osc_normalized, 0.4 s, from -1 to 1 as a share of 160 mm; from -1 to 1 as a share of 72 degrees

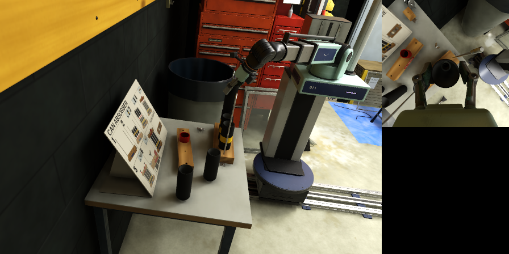R 440 -526 258, -30 -38 -88, -79 61 0, 62. Camera 1521 -625 731, -84 -5 -54, -12 99 9

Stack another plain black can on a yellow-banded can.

[0.041, 0.026, 0.252, 0.000, 0.000, 0.007, -0.28]
